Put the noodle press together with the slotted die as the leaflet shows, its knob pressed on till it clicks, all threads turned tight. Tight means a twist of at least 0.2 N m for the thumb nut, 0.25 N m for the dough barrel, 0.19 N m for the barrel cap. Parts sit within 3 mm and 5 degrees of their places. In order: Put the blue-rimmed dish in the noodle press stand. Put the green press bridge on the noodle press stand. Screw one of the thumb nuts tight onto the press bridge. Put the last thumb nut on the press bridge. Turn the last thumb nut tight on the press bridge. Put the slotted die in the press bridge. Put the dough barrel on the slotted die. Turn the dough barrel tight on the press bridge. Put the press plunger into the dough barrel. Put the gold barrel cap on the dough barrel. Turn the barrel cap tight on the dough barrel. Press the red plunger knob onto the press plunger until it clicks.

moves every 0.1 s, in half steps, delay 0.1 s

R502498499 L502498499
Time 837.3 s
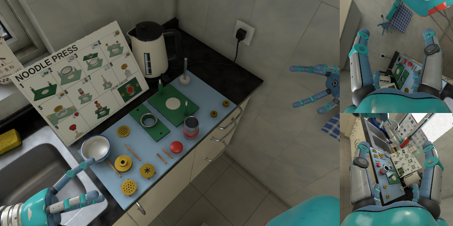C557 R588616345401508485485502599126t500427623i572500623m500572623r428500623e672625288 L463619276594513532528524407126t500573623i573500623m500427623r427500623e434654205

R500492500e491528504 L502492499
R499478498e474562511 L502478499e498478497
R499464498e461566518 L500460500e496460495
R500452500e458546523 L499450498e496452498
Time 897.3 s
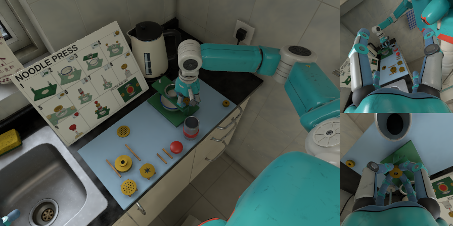C557 R515666373500600500424500565020t500483621i516500621m500517621r482500621e586616364 L438608254580513558559466427126t500573623i573500623m500427623r427500623e424642171

R502494499500596500500
R502496499500600500500e500508497
R502496499501600502500r519500490
R502496499500602500500
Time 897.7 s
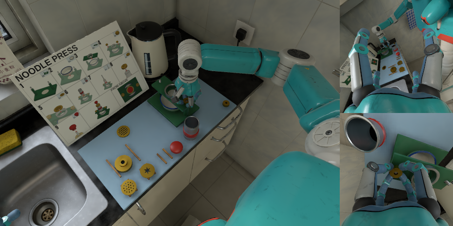C557 R515666373500600499484501599021t500483621i516500621m500517621r482500621e585619364 L438608254580513558559466427126t500573623i573500623m500427623r427500623e424642171

R502496499500600500500
R500496497500600500500m500482490
R500494497500602500500
R500494497500602500500t500511494i481500489m500481489r520500489
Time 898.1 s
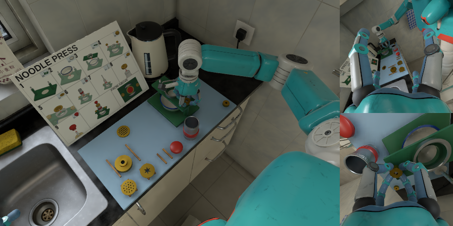C557 R515666373500600499557501582021t500483621i516500621m500517621r482500621e585622362 L438608254580513558559466427126t500573623i573500623m500427623r427500623e424642171

R500494497500600500500t500513493i478500487m500478487r523500487
R500494497500594500500t500515491i476500484m500475484r525500484
R499494498500562500500t500516490i474500483m500474483r526500483e496506498
Rt500516491
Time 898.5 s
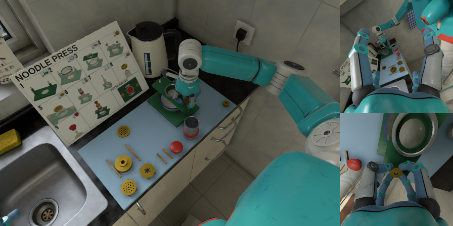C557 R515666373500600499596500526020t500483621i516500621m500517621r482500621e584626361 L438608254580513558559466427126t500573623i573500623m500427623r427500623e424642171

Rt500514493i477500486m500476486r524500486
Rt500515492i476500485m500475485r525500485
Rt500513493i479500487m500479487r522500487
Rt500505497i491500496m500491496r509500496
R499494498501496502500t500499500i501500500m500501500r499500500
R500494497501476502500t500499500i501500500m500501500r499500500
R500496497500448500500t500499500
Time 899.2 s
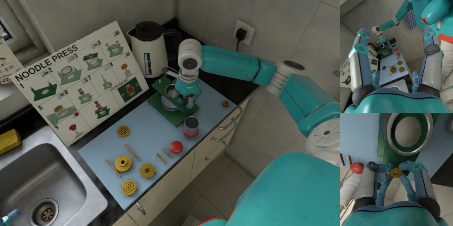C557 R515666373500600499597500522023t500482621i517500622m500518622r481500622e584626361 L438608254580513558559466427126t500573623i573500623m500427623r427500623e424642171

R500496497500418500500
R502496499500394500500
R502498499500384500500
R502498499500382500500t500501500m500498499
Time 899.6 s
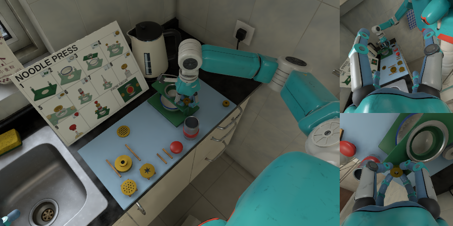C557 R515666373500600499569500572025t500481621i519500622m500520622r480500622e585623362 L438608254580513558559466427126t500573623i573500623m500427623r427500623e424642171

R502498499500382500500i498500499
R502498499500382500500m500498499
R502498499500382500500t500501499m500498499
R502496499500382500500t500499501i499500500m500499500
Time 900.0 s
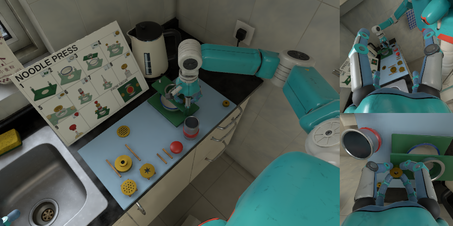C557 R515666373500600500500500600025t500481621i518500622m500519622r480500622e585619363 L438608254580513558559466427126t500573623i573500623m500427623r427500623e424642171

R502496499500402500500t500506498i489500496m500489496r512500495
R502498499500426500500t500514493i478500488m500479488r522500488
R502498499500458500500i479500488m500480489r521500489
R502498499500484500500t500512494i482500490m500483491r519500490
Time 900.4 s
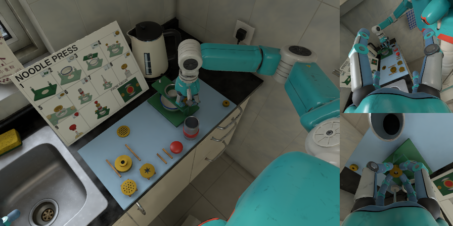C557 R515666373500600500425500566022t500482621i517500621m500517621r481500621e586616364 L438608254580513558559466427126t500573623i573500623m500427623r427500623e424642171

Rr518500491
hold
R502496499500506500500
R502496499500540500500
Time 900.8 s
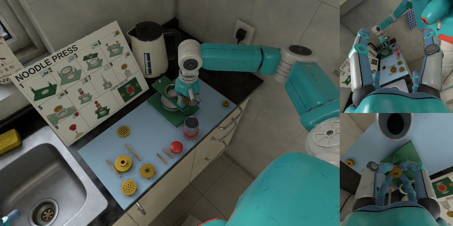C557 R515666373500600500420500560021t500482621i516500621m500517621r482500621e586616364 L438608254580513558559466427126t500573623i573500623m500427623r427500623e424642171

R500496500500578500500
R503496500500596500500
R503496500500600500500
R502496499500600500500t500513493i481500489m500482490r520500489
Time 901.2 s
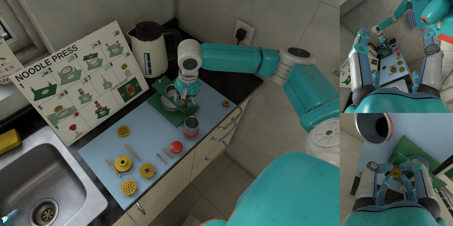C557 R515666373500600500458500591021t500482621i516500621m500517621r482500622e585618364 L438608254580513558559466427126t500573623i573500623m500427623r427500623e424642171

R502496499501600502500t500512494i482499490m500483491r519499490e500510497
R502496499501600502500
R502496499500600500500r519499490
R502496499500600500500
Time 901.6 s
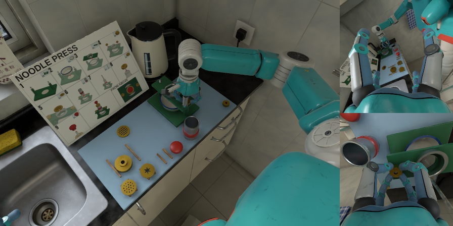C557 R515666373500600500531500595021t500482621i516500621m500517621r482500621e585621363 L438608254580513558559466427126t500573623i573500623m500427623r427500623e424642171

R502496499500600500500
R502496499500600500500
R502496499500596500500i483499491m500484492r519499490
R500496497500562500500
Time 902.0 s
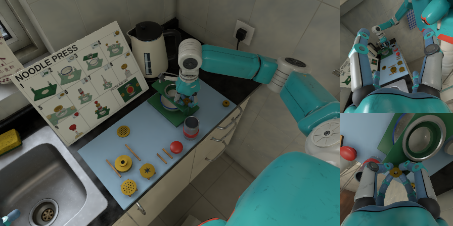C557 R515666373500600499588500548021t500482621i516500621m500517621r482500621e584625361 L438608254580513558559466427126t500573623i573500623m500427623r427500623e424642171

R500496497500524500500
hold
hold
Rt500509496i486499493m500486494r515499493
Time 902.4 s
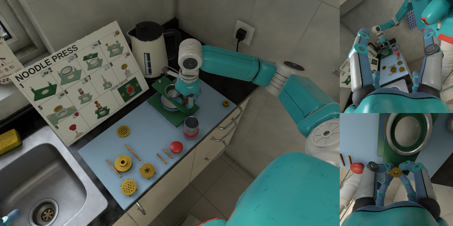C557 R515666373500600499598500521022t500482621i517500621m500517621r482500621e584627361 L438608254580513558559466427126t500573623i573500623m500427623r427500623e424642171

Rt500504499i494500498m500495498r506500498
R502496499500496500500t500499500i501500500m500501500r499500500
R502496499501476502500t500499500i501500500m500501500r499500500
R502498499501448502500
R502498499502418499500e504478509
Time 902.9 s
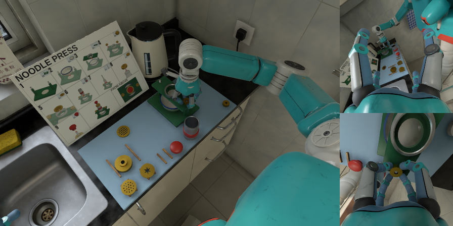C557 R515666373499600499594501534025t500481622i519500622m500519622r480500622e584626361 L438608254580513558559466427126t500573623i573500623m500427623r427500623e424642171

R500498500502396499500
R502498499500384500500t500500499
R502498499498382501500i499500499
R502498499500382500500
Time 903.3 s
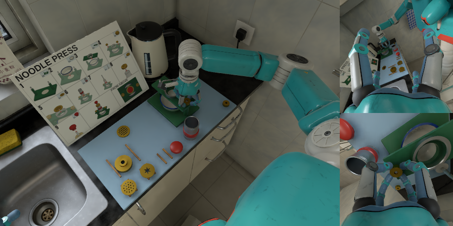C557 R515666373500600500542500591025t500480621i519500622m500519622r480500622e585622363 L438608254580513558559466427126t500573623i573500623m500427623r427500623e424642171

R502498499500380500500
R502498499500382500500t500501500
R502498499500384500500t500499502i503500501m500503501r501500501
R502498499500402500500t500496502r502500501
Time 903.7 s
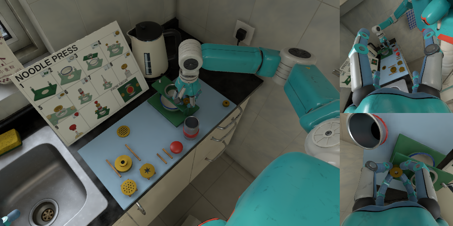C557 R515666373500600500456500590026t500480621i519500622m500519622r480500622e586618364 L438608254580513558559466427126t500573623i573500623m500427623r427500623e424642171

R502498499500426500500
R502496499500458500500i502500501r504500501
Rr505500500
R500498500500498500500t500503499i498500499m500497499r504500498
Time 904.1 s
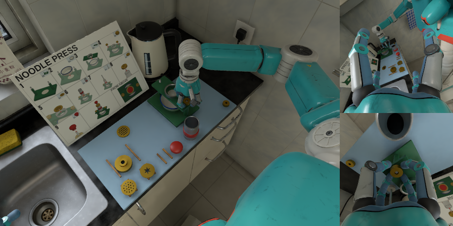C557 R515666373500600500421500562032t500477623i521500622m500522623r481500623e586616364 L438608254580513558559466427126t500573623i573500623m500427623r427500623e424642171

Rt500512495i485500493m500485493r516500491
Rt500519491i474500486m500474486r526500483
R500496497500512500500t500519489i472500483m500473483r529500480
R500496497500550500500t500513493i478500488m500480488r524500485
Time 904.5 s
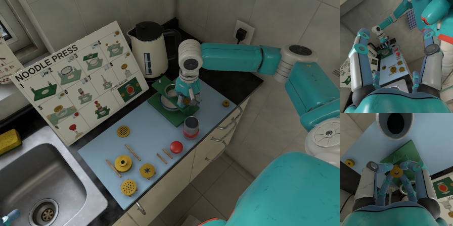C557 R515666373500600500421500562021t500483621i518500621m500517621r484500622e586616364 L438608254580513558559466427126t500573623i573500623m500427623r427500623e424642171

R500496497500584500500t500510495i482500491m500483491r520500488
R500494497500598500500t500511494i480500489m500481489r522500486
R500496497500600500500t500513493i477500487m500478488r525500484
R500496497501600502500t500516491i474500484m500476485r528500481
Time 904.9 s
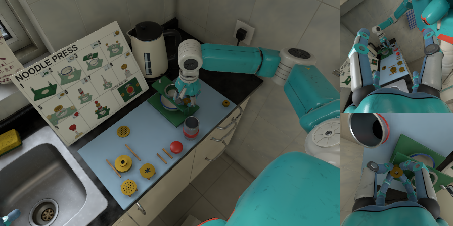C557 R516667373500600499471501596021t500483621i518500621m500517621r484500622e586618364 L438608254580513558559466427126t500573623i573500623m500427623r427500623e424642171

R500494497501600502500m500475484e498508497
R500494497500602500500
R500494497500602500500t500515492i475500484m500476485
R500494497500600500500t500510495i481500490m500483491r521500488
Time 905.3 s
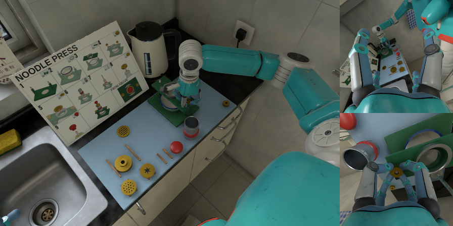C557 R516667373500600499545500589020t500483621i518500621m500517621r484500622e586621363 L438608254580513558559466427126t500573623i573500623m500427623r427500623e424642171

R500494497500600500500t500511495i480500489m500481490r522500487
R499494498500600500500t500511494m500481489r522500486
R499494498500588500500t500510494i481500489m500482490r521500487
R500494497500550500500t500512493i478500487m500479488r524500485
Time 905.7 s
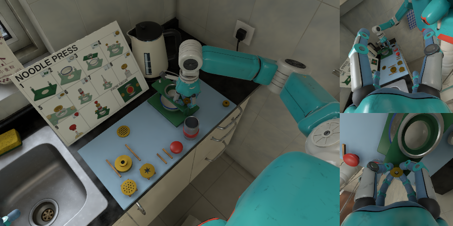C557 R516667373500600499590500543021t500483621i518500621m500517621r484500622e585625361 L438608254580513558559466427126t500573623i573500623m500427623r427500623e424642171

Rt500514492i475500485m500476485r526500482
R502494499502502499500t500515492i474500484r527500482
Rt500509495i482500490m499483491r520500488
hold
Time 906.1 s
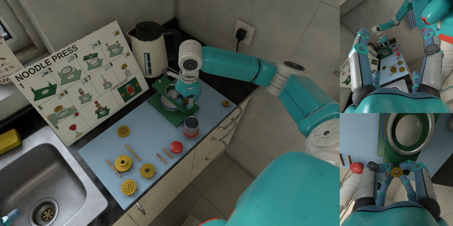C557 R516667373500600500598500521021t500483621i518500621m500517621r484500622e584627361 L438608254580513558559466427126t500573623i573500623m500427623r427500623e424642171

Rm499483491
Rm499483491
R502492499
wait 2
Rt500507497i487500494m500489494r514500493
Rt500502500i497500499m500497499r503500499
R502492499501492502500t500499500i501500500m500501500r499500500
R502494499501468502500t500499500i501500500m500501500r499500500
R502496499500440500500r500500499
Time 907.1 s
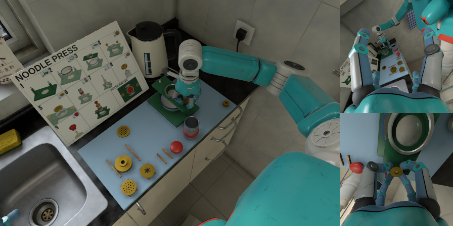C557 R516666373500600500597500524024t500481622i519500622m500518622r483500623e585626361 L438608254580513558559466427126t500573623i573500623m500427623r427500623e424642171

R499498498499410498500
R499498498500390500500t500500499
R500498500500384500500t500501499
R500498500500382500500
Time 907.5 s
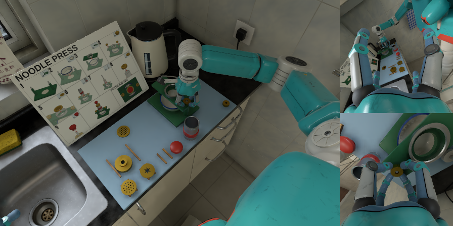C557 R515666373500600500565500576026t500481621i520500622m500520622r482500622e585623362 L438608254580513558559466427126t500573623i573500623m500427623r427500623e424642171

R500498500498382501500t500501500m500498499
R502498499498382501500r502500499
R502498499500380500500
R499498498500388500500t500495502i498500501m500503501r499500500
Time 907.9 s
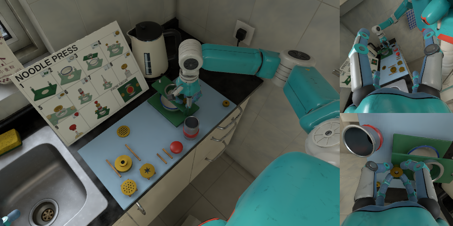C557 R515666373500600499481501598025t500481621i520500622m500519622r481500622e586619364 L438608254580513558559466427126t500573623i573500623m500427623r427500623e424642171

R500498497500410500500
R502498499500434500500i497500501r499500501
R502496499500466500500i496500501m500502501r499500501
Ri495500500
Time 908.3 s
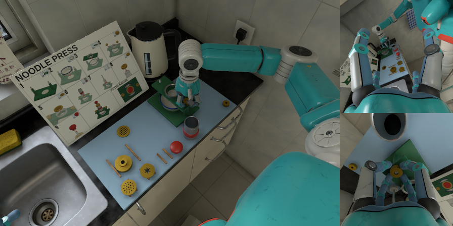C557 R515666373500600500423500564032t500477623i519500623m500522622r480500623e586616364 L438608254580513558559466427126t500573623i573500623m500427623r427500623e424642171

Rt500501500i497500499m500498500r503500499
Rt500510496i485500492m500486494r516500493
Rt500518491i475500483m500475486r526500484
Rt500520489i470500478m500472482r530500480
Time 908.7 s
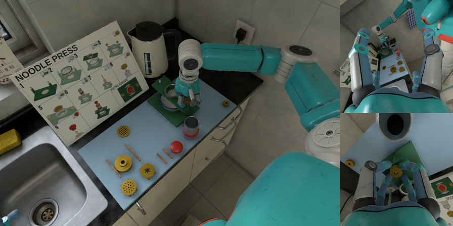C557 R515666373500600499421500561028t500479622i517500623m500520622r481500623e586616364 L438608254580513558559466427126t500573623i573500623m500427623r427500623e424642171

R502496499500502500500t500514493i472500481m500476486r527500483
R502496499500534500500t500512494i475500483m500479488r525500485
R503496500500574500500i474500483m500478487r526500484
R503496500500596500500i474500482e500508497
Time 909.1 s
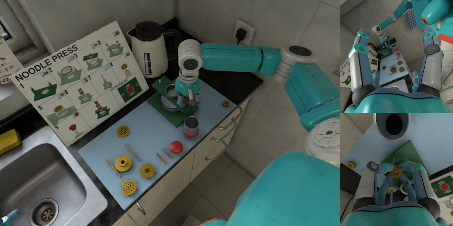C557 R515666373500600499427500569020t500483620i516500622m500517621r482500622e586617364 L438608254580513558559466427126t500573623i573500623m500427623r427500623e424642171

R503496500502600499500t500514492i471500480m500475485r528500482
R503496500502600499500
R503496500500600500500
R504496499500600500500m500476485
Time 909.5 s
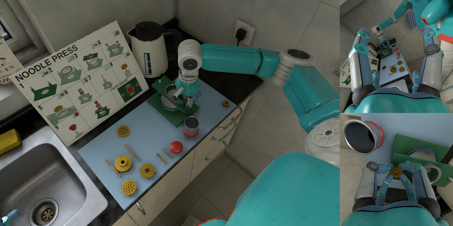C557 R515666373500600500483500598020t500483620i516500622m500517621r482500622e585619363 L438608254580513558559466427126t500573623i573500623m500427623r427500623e424642171

R504496499500602500500
R503496498500602500500e499512496
R503494498500600500500
R503494498500600500500
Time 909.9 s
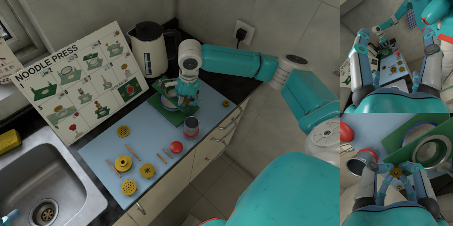C557 R515666373500600499563501578020t500483620i516500622m500517621r482500622e585622362 L438608254580513558559466427126t500573623i573500623m500427623r427500623e424642171

R503496498502598499500
R503494498502566499500
R503494498500526500500
hold
